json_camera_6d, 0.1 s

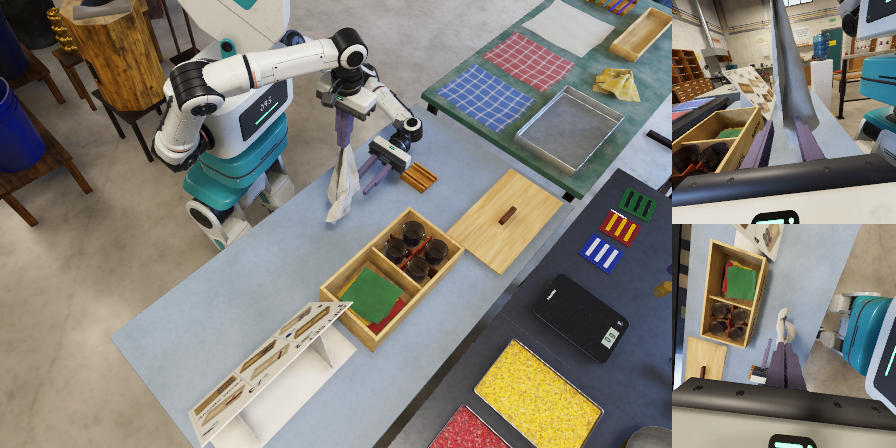R 18 -204 1087, -3 54 84, -81 -50 30, 1. L 71 -113 1316, -65 70 -28, -75 -57 33, 38. Base. Camera 1211, 4 -54 -84
{"right": {"position": [0.018, -0.204, 1.087], "rotation": [-0.584, 0.674, -0.452, -0.811, -0.504, 0.296], "gripper": 0.001}, "left": {"position": [0.071, -0.113, 1.316], "rotation": [-0.072, -0.427, -0.901, -0.754, -0.569, 0.330], "gripper": 0.038}, "base": [0.000, 0.000, 0.000]}

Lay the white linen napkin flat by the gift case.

{"right": {"position": [0.018, -0.204, 1.086], "rotation": [-0.585, 0.674, -0.452, -0.811, -0.505, 0.296], "gripper": 0.001}, "left": {"position": [0.065, -0.107, 1.313], "rotation": [-0.073, -0.427, -0.901, -0.754, -0.568, 0.330], "gripper": 0.038}, "base": [0.000, 0.000, 0.000]}
